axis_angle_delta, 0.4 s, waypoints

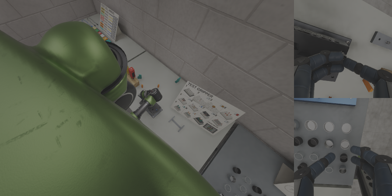R 250 -690 179, 0 0 -100, -99 -17 0, 30, tips 0 -24 146, 12 23 146, -12 23 146. L 293 343 76, -6 16 -99, -26 95 17, 0, tips 0 8 130, 12 -8 131, -12 -5 130. Base. Camera 72 44 889, 29 33 -90, 75 -66 0

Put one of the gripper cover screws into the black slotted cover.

right position: 0.0 0.0 0.0; gripper: 3.0; thumb: 0.0 0.0 0.0; index: 0.0 0.1 0.0; middle: 0.0 0.1 0.0
left position: -0.2 0.0 0.0; rotation: 0.80 -0.60 0.00 1.7; thumb: 0.0 -0.2 -0.1; index: 0.0 0.5 -0.3; middle: 0.0 -0.1 0.0
base: 0.0 0.0 0.0
